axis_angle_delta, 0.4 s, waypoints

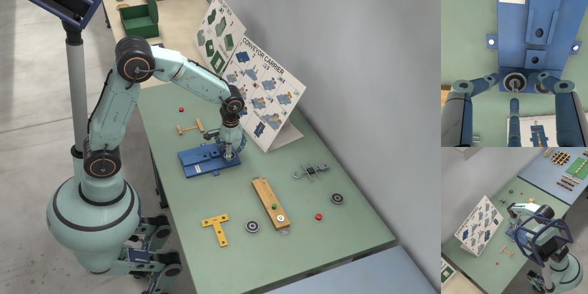R 407 -27 48, 0 0 -100, 44 90 0, 55, tips 0 -35 146, 31 18 146, -31 18 146. Base. Camera 45 -961 1105, 23 66 -72, 94 -33 0

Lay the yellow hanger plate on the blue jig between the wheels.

position: 0.0 0.0 4.1; gripper: 5.3; thumb: 0.0 0.0 0.0; index: -0.1 0.0 0.0; middle: 0.0 0.0 0.0
